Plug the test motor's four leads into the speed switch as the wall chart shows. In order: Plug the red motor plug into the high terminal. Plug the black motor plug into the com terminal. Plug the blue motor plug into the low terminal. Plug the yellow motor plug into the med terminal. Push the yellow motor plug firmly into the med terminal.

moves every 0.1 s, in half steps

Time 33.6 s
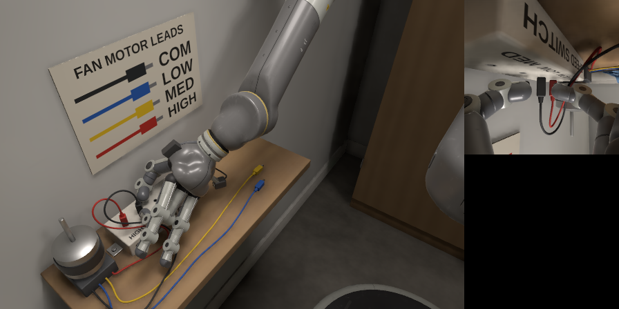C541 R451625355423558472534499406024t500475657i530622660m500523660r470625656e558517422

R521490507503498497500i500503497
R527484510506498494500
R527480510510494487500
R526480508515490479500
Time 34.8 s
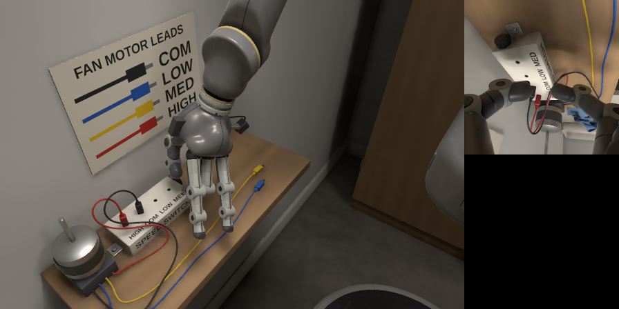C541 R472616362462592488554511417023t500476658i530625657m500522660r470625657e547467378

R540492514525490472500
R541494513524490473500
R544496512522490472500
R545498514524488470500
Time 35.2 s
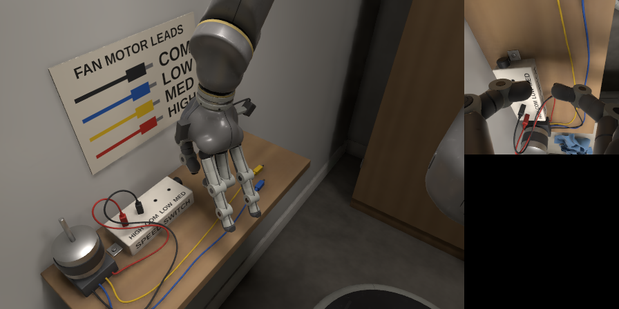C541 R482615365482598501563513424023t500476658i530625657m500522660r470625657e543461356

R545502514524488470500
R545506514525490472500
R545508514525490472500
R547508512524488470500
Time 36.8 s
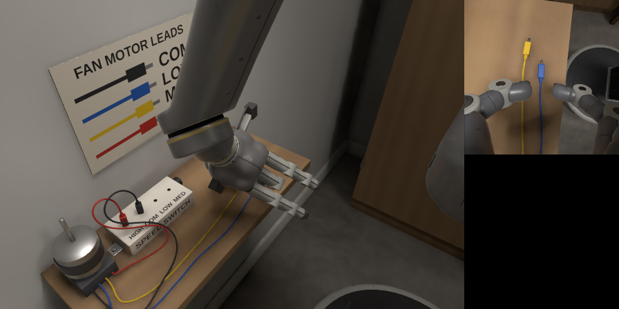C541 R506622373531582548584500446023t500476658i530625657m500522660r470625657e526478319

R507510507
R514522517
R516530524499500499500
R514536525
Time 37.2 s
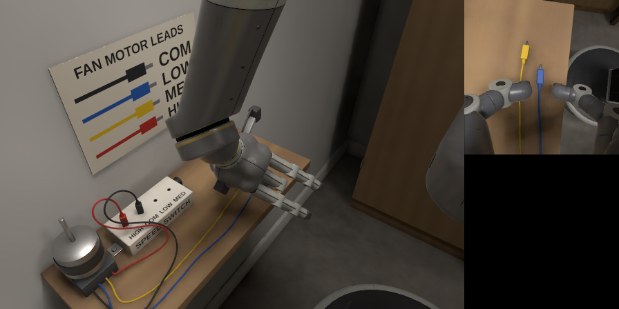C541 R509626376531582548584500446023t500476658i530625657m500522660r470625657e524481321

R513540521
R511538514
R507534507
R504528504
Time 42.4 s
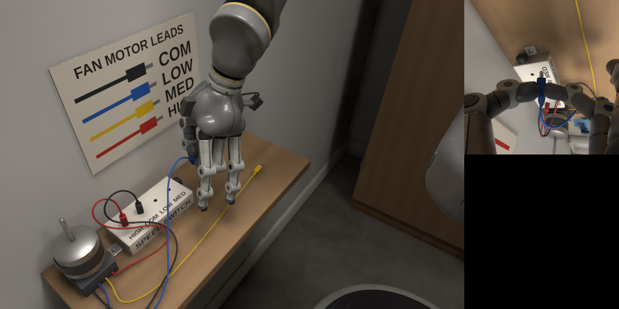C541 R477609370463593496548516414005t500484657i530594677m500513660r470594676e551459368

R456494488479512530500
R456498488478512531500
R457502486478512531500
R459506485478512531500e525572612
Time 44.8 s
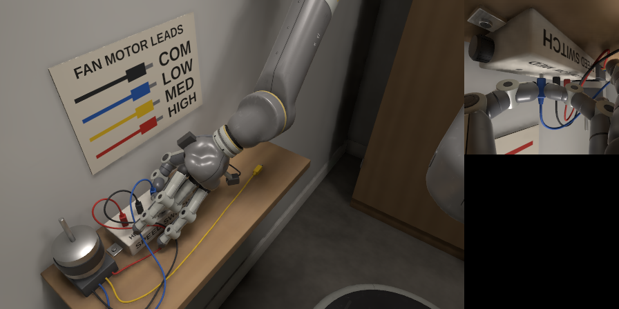C541 R456624363419557482520498402005t500484657i530593677m500513660r470594676e559511421

R499522499t500511494i500502500m500480488r500501500
R497522500t500513493m500477486
R497518500t500515492m500474484
Rt500517490m500472481
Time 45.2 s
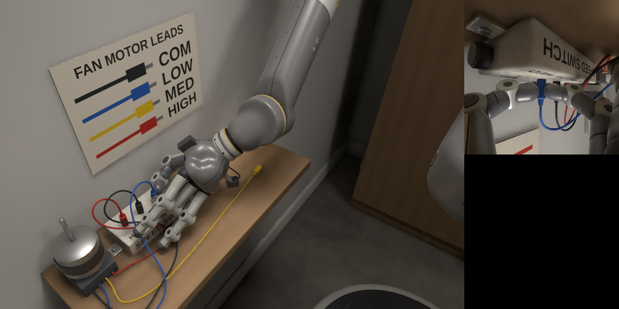C541 R456626363419556482520499402005t500484656i530595676m500513659r470595676e558513421

Rt500519489m500469478
Rt500520488m500468477
R500510500e504510504
R503504500e507502504
R503498500e504498501
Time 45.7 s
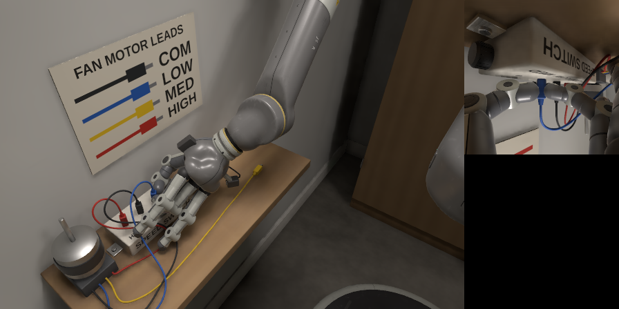C541 R456626363420557482520498402005t500485657i530595677m500513660r470595676e558513421

R503496500e504496501
R503496500500500500500e500498500
Rt500520487m500467475e501498501
hold
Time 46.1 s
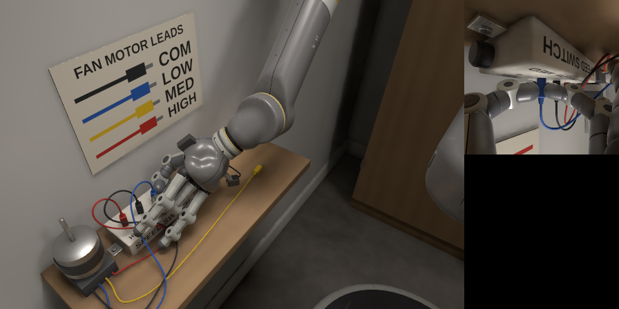C541 R456626363420557482520498402005t500485657i530595677m500513660r470595676e558512421

Ri500499500m500468477r500499500
Rt500518488m500469478
Rt500513492i500506497m500476484r500506497
Rt500502498i500517491m500493494r500517491
Rt500492501i500523486m500507499r500526484
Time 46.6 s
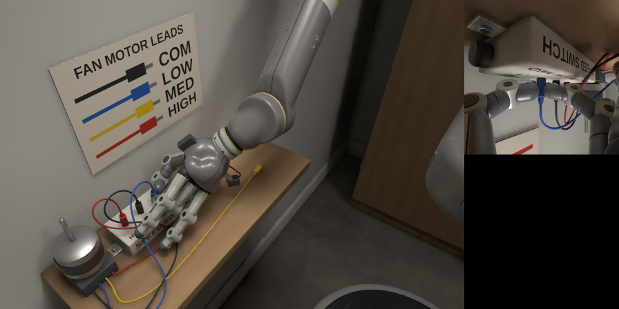C541 R456625363420557482520498402007t500483657i530605671m500513660r470605671e559512421

Rt500491502i500521486m500510500
Rt500491501i500514489m500510500r500515489
Rt500495500i500508493m500506501
Rt500499499i500503497m500501500
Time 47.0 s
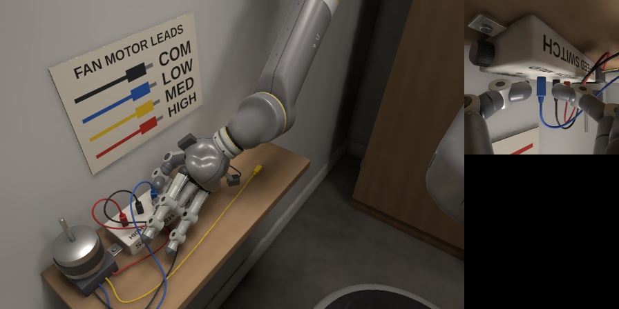C541 R456625363420557482520498402025t500475658i530620661m500523660r470624658e559512421

Ri500505496
R507498501
R514494503
R520490506503500497500
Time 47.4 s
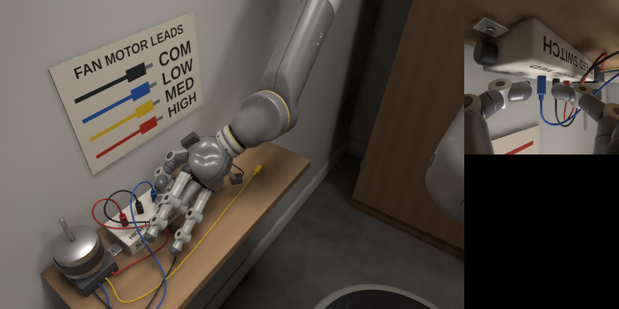C541 R458624363420557483520498402023t500476657i530625657m500522660r470624657e560511421

R527484507504498493500
R527482507508494486500
R524480507513490479500
R523480508515488473500
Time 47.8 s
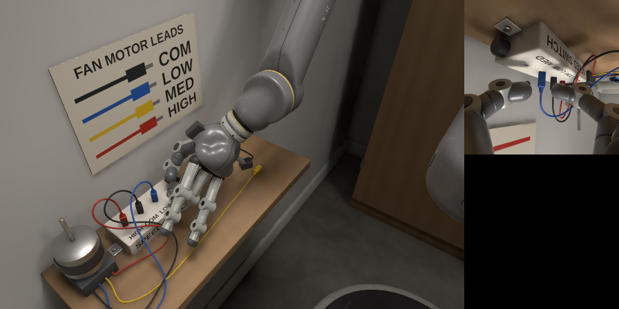C541 R464621365428568483525503403023t500476657i530625657m500522660r470624657e559497415

R524480510518488470500
R526480511520488469500
R527482513520488469500
R528484514520490469500
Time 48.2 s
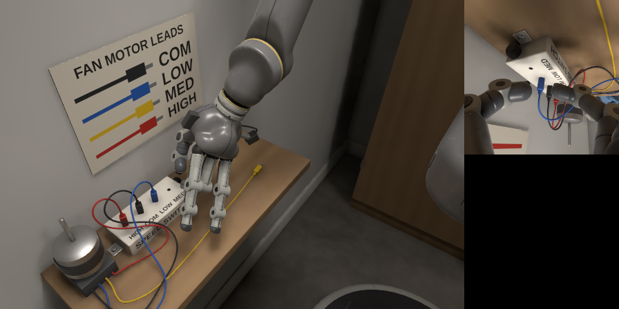C541 R471617368447584488536509407023t500476657i530625657m500522660r470624657e553475395

R530484515520490469500
R530486515520488469500
R531488517518488467500
R534492520518490467500
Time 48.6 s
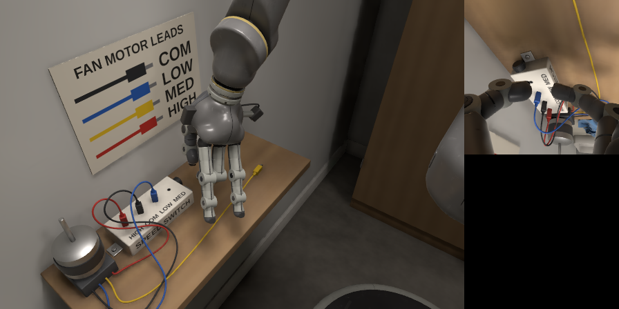C541 R478615372468595496546512412023t500476657i530625657m500522660r470624657e548463373

R535494521520490469500
R535496521520488469500
R535498521520488469500
R538502521522488469500
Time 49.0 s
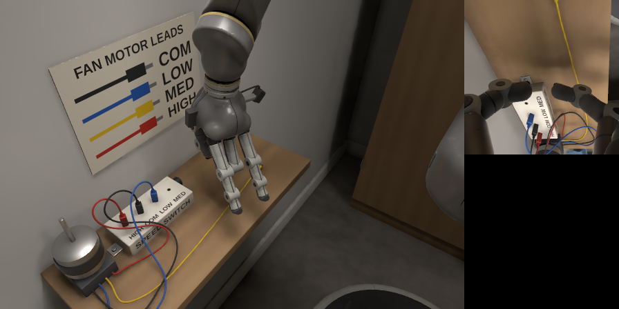C541 R487615376489599508557512419023t500476657i530625657m500522660r470624657e543461356

R538504521522488469500
R538506521520490469500
R538510524520490469500
R537512522521488467500
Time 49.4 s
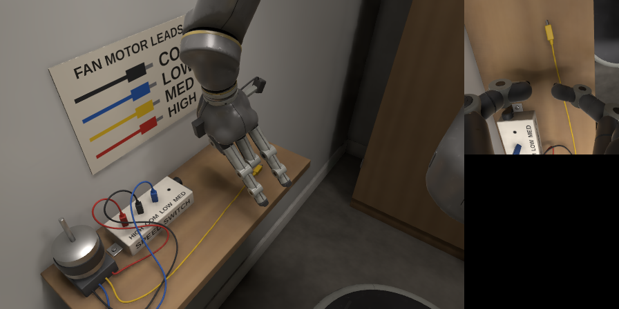C541 R496616382510597522566509426023t500476657i530625657m500522660r470624657e537464345

R535514518521488470500
R531518517521488470500
R528520517520488469500
R521520513518490473500
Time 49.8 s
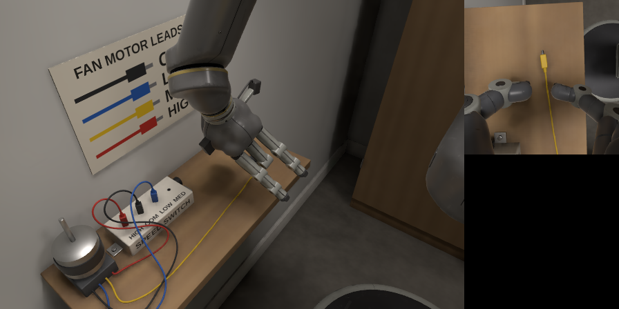C541 R503619386529589536574504433023t500476657i530625657m500522660r470624657e529472336

R514518508515492479500
R509514503511494483500
R503510500507496487500
R500506500504498493500
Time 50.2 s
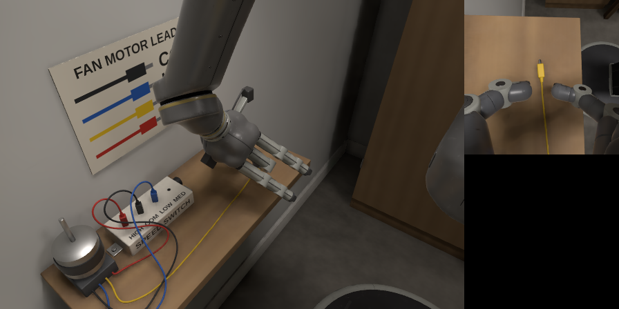C541 R505622386537582544577500436023t500476657i530625657m500522660r470624657e523480331

hold
R503500500
hold
hold
hold
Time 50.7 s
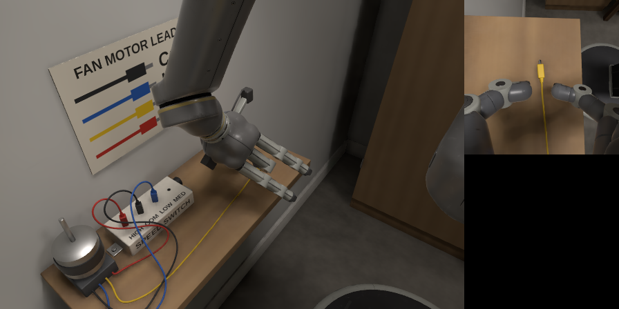C541 R505622386537582544577500436023t500476657i530625657m500522660r470624657e523480330

R506510508500496500500
R514522517500492500500
R519532521499488501500
R519536521499486501500
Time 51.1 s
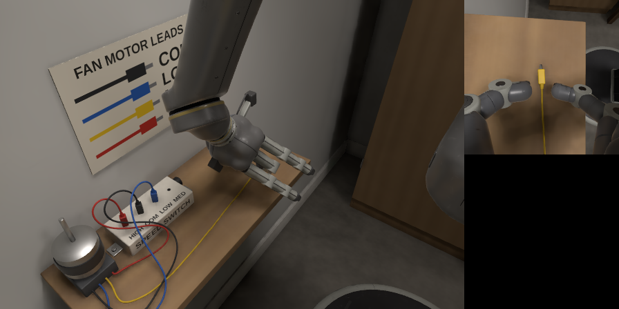C541 R507625389535582546580500440023t500476657i530625657m500522660r470624657e521482331

R516538518500486500500
R513538513501488501500
R507534507
R504528504
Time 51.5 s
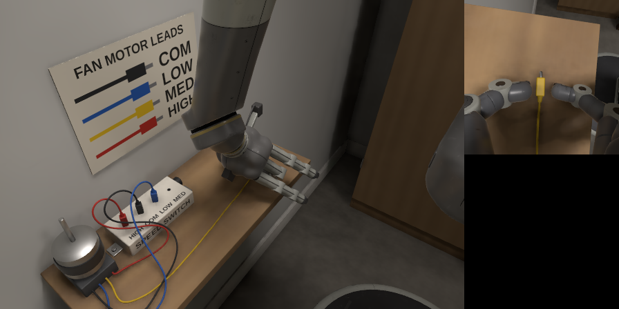C541 R510635392530582549585500447023t500476657i530625657m500522660r470624657e518488330

R500520503
R501512501
R500512500i500499501m500498500
Rt500503499i500496504m500493498r500497503
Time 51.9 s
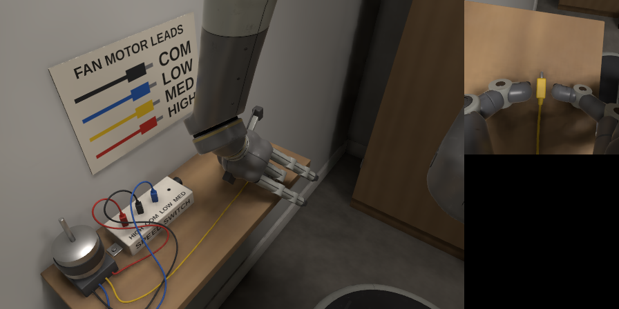C541 R510637393530582549585501447023t500476656i530625657m500522658r470624657e517490330

Rt500506498i500493506m500488496r500493506
Rt500507498i500491507m500487495r500492506
Rt500508498i500491507m500489495r500492506
Rt500514495m500483490r500492506
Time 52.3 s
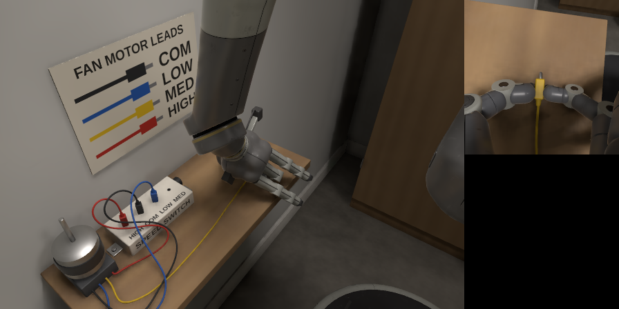C541 R510637393529582549585501447008t500480654i530612667m500512655r470616664e517490330

Rt500517493i500499501m500478486r500492505
Ri500499500r500492505
Rt500518492m500474484r500492505
R506506497t500518492i500499500m500473483r500492505
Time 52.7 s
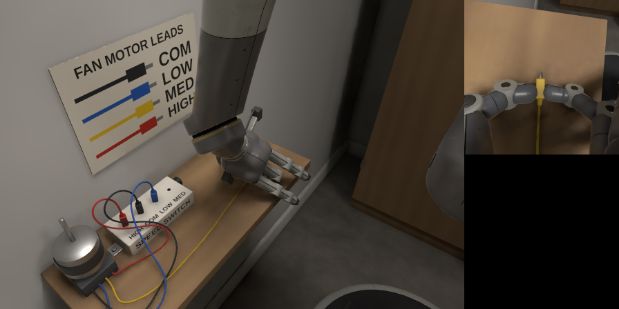C541 R510637393529582549585501447006t500483654i530608670m500512656r470606670e517490330

Ri500494503r500492505
Rt500518491i500492505r500494503
R504506499i500492505m500473481
R504500499
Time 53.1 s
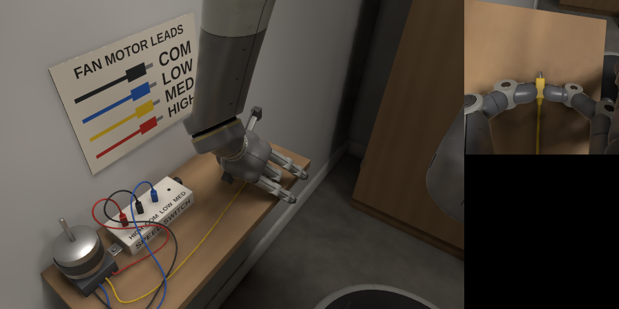C541 R510637393530582549585501447006t500483655i530602674m500512657r470599674e517490330

R503490497i500498501r500497501
R499472496497502503500t500518490m500473480r500496501
R494456494494504509500t500515492i500499500m500476483r500495502
R490446493489506514500t500512494i500496502m500480487r500492503e540438520
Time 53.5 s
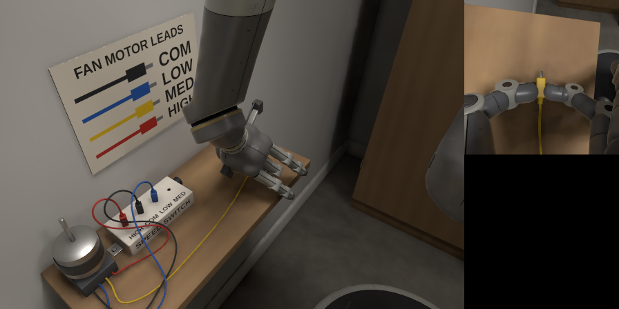C541 R509631392528584547584502446005t500484656i530599675m500512658r470595676e520483332

R484442490486510520500t500508496i500494503m500485490r500492503e551428531
R477444489483514526500i500496502m500486491r500497501e557428545
R476446487482514527500t500508496i500499500r500502499
R473450487482514527500t500510495i500501499m500483489r500504499
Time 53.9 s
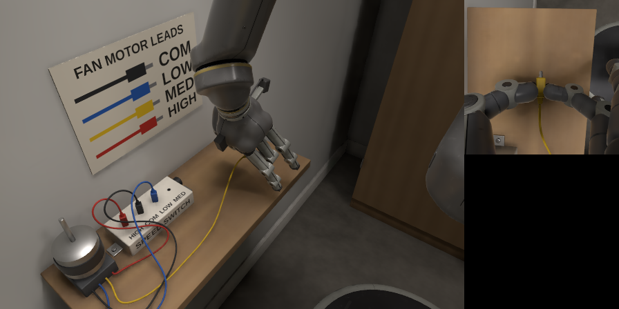C541 R504619389515593534578510438006t500483656i530594677m500512658r470589678e533468339

R470456485482514527500t500512493i500501499m500480486r500504499
R469460486479514527500t500510495i500499500m500483489
R469464486479514527500t500508496i500498501m500486491
R469468486480514528500t500510495i500499500m500483489
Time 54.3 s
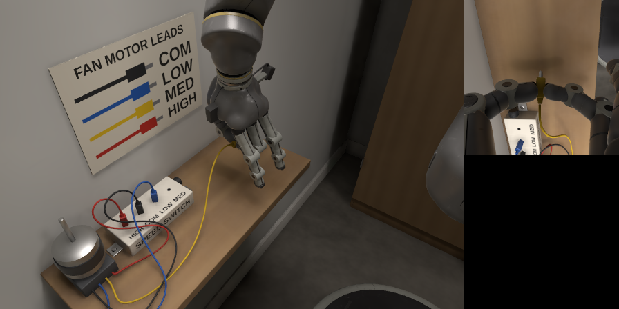C541 R497610385498598520568516428006t500483656i530594677m500512658r470593677e545458349

R466472483480514528500t500512494m500480486
R465476485480514528500t500514492i500501499m500477483r500501499
R465480485480514528500t500516491m500474481
R465484485480512528500t500518489m500472478
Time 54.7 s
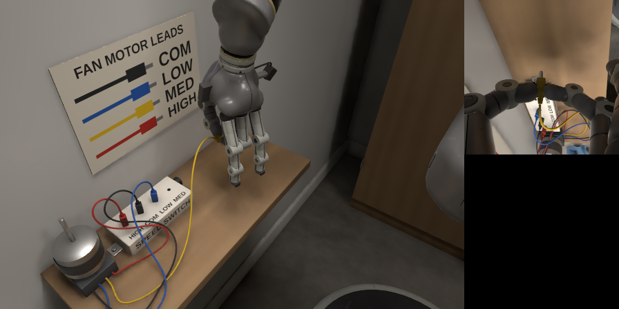C541 R489605381479597508556518419005t500484656i530594676m500512658r470594676e554454359

R466486483480512528500
R466490483482514527500t500520489m500469477
R466494486482512527500
R466500483482512527500
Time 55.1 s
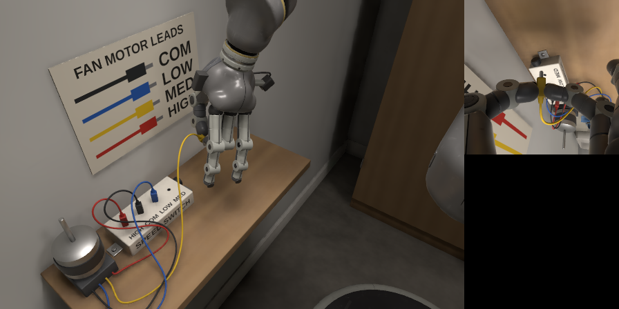C541 R481602378460592499543518412005t500484657i530594676m500513659r470594676e561455372

R465502485480512528500
R463506483479512530500
R465510485479514530500e530566614
R466516483480514528500e525582614
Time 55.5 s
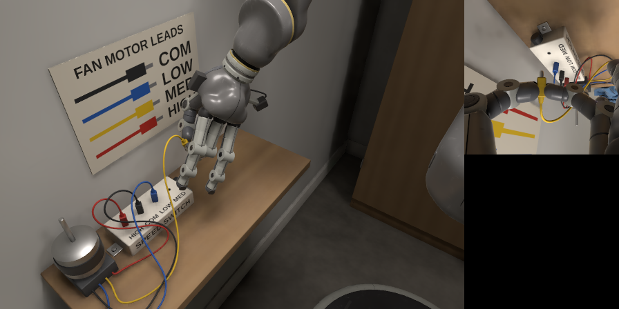C541 R473603374442581492531512406005t500485657i530594676m500513659r470594676e567464393

R466520483480512528500e522598614
R466526486480512531500e515610605
R467534487482514530500e506618590
R474538486483512526500e502616575
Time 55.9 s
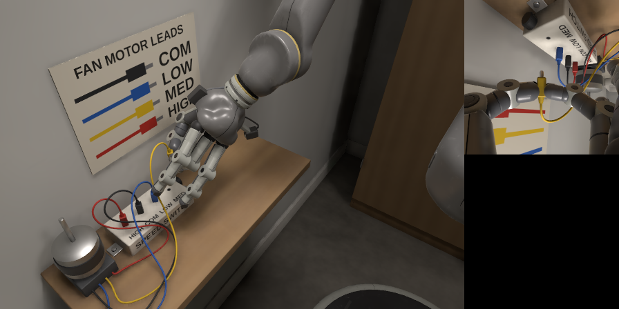C541 R465608372425566489519505402005t500485657i530594676m500513659r470594676e569486413

R480538489486508520500e503606559
R486536492492504511500m500468475e499580538
R490530493e489550517
R494520494t500517490i500499501m500471478r500499501
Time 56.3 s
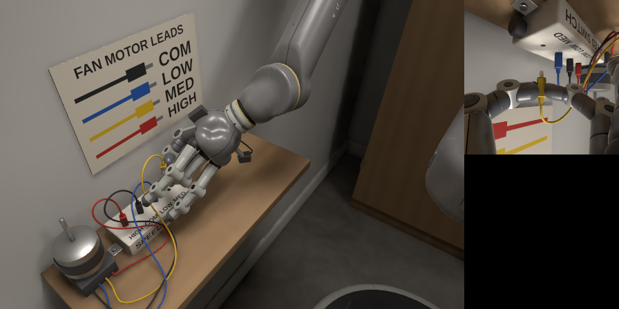C541 R461615370419558488514500401005t500485657i530594676m500513659r470594676e568502422

Rt500514492i500495502m500475482r500495502
Rt500510494i500492503m500479486r500492503
Rt500508496i500496502m500483489r500496502
Ri500501500r500501500
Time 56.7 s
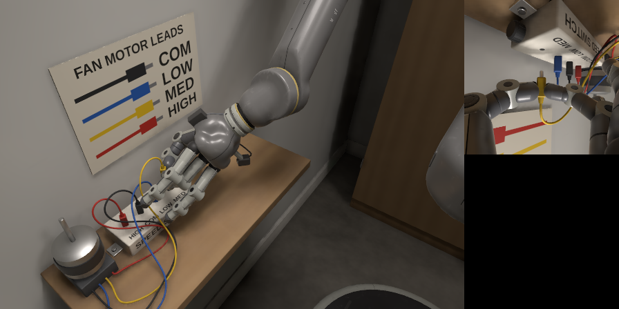C541 R461616370419558488515500401005t500484657i530589678m500513659r470589678e568503422

R501510501499502501500i500504499r500504499
R504524504
R503530503497502500500i500503498r500503499
R500526500
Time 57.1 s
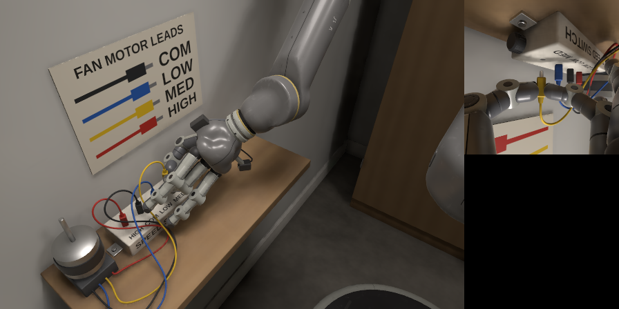C541 R461620370419557488513499401005t500484657i530592677m500513659r470592678e567508424

R501522499500500500500
R501518501
R500516500
R497518500t500510495i500501500m500484491r500501499e499524504
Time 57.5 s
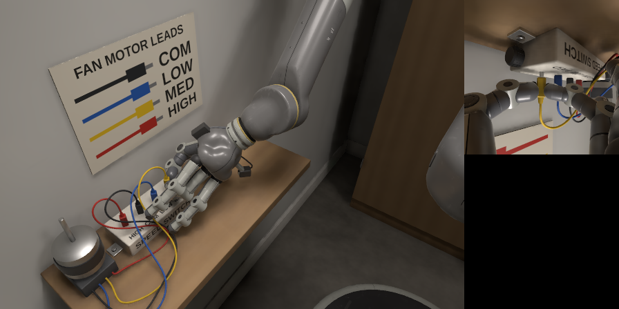C541 R462624370419557488514499401005t500484657i530593676m500513659r470593677e566512424

R497522500t500513493m500480488
R497524500t500515492m500477486
R497524500t500517491m500474484
Rt500518489m500471481
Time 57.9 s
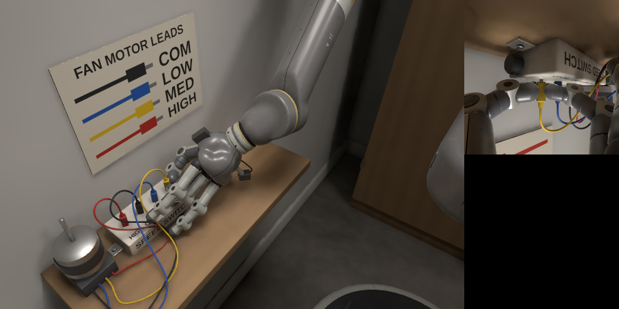C541 R461626370419557488513499401005t500485657i530594676m500513659r470594676e566515425

Rt500520487m500469478
hold
R497504500
R500496500
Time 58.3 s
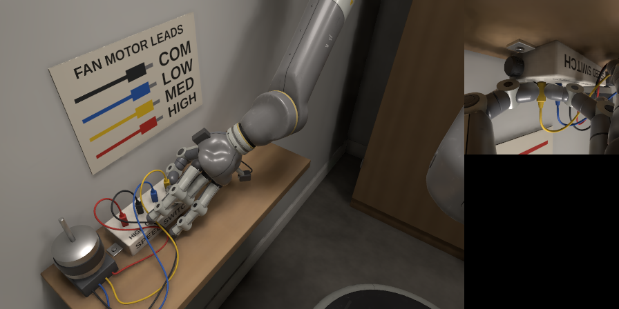C541 R462627370419557488513499401005t500485657i530594676m500513659r470594676e566515425

R500492500
R500490500
R500490500t500521487m500468477
hold
hold
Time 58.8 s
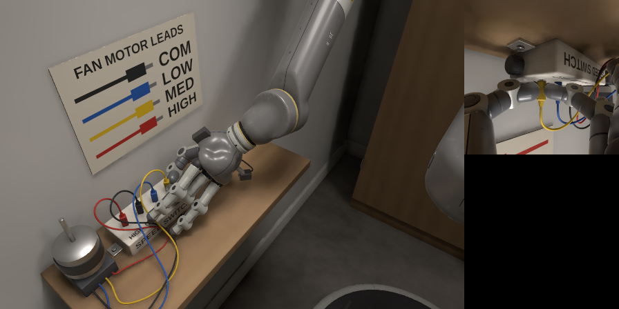C541 R462626370419557488513498401004t500485658i530595676m500513660r470594676e567514425

R497492500t500521485m500467475
hold
R496498499
R496504499
R494508500
R493512499
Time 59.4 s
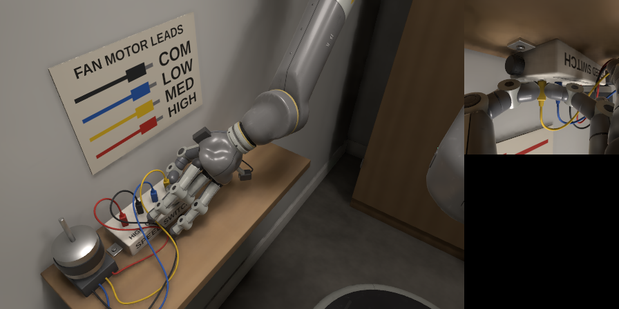C541 R462626370419557488513499401005t500486658i530595676m500514660r470594676e567515425

hold
R494512500
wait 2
R496510499
R497508500
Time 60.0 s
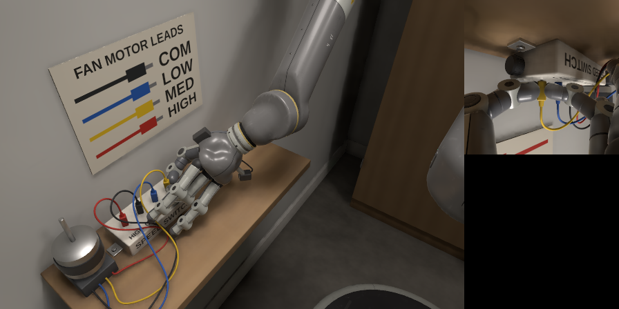C541 R462626370418557488513499401005t500485658i530595676m500514660r470594676e566515425

R497504500
R499500499
hold
hold
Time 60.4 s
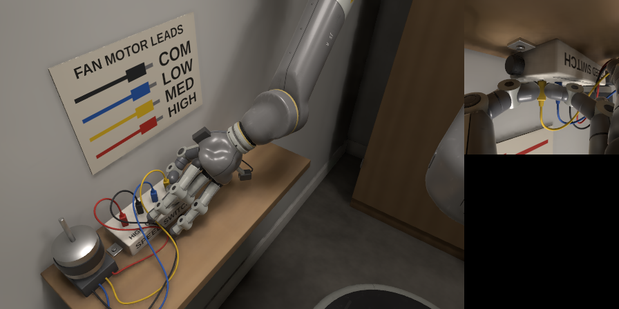C541 R462626370419557488513499401005t500485658i530595676m500513660r470594676e566514425

Rt500520487i500502499m500468477r500502499
Rt500511492i500512494m500480486r500512494
Rt500498498i500517491m500497496r500520489
Rt500492501i500522487m500507500r500523486
Rt500492501i500516489m500509501r500518487
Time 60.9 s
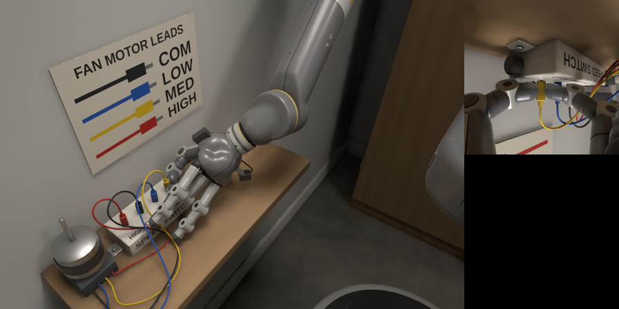C541 R462626370419557488513499401009t500482657i530612667m500515659r470613666e566514425

Rt500492501i500512490m500509501r500512490
R501500501t500497500i500505496m500504501
Rm500500501r500503497
Ri500505496m500498500
